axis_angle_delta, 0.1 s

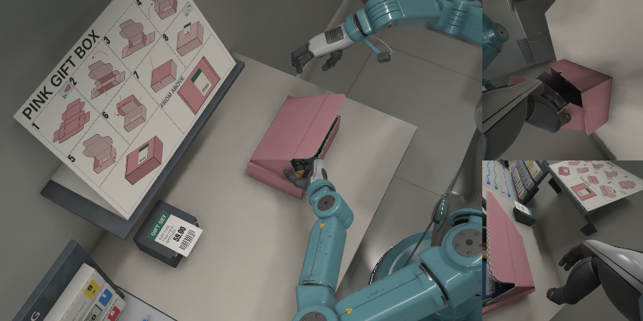R 559 -114 228, 27 6 -96, 75 61 25, 51, tips 15 14 124, 21 80 125, 4 81 125. L 509 115 117, 87 0 -49, 6 99 12, 0, tips 17 -44 122, 22 -56 124, 5 -56 123. Base. Camera 218 701 1377, 28 -39 -88, -87 -49 -7

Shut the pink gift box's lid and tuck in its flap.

right position: 0.2 3.6 0.9; rotation: 0.54 0.49 -0.69 18.2; gripper: 5.8; thumb: 0.0 -0.3 0.0; index: 0.0 0.3 0.0; middle: 0.0 0.4 0.0
left position: 0.1 0.0 -0.2; rotation: 0.56 0.78 0.26 0.3; gripper: 0.0; thumb: 0.0 0.0 -0.1; index: -0.1 0.0 0.0; middle: 0.0 0.0 -0.1
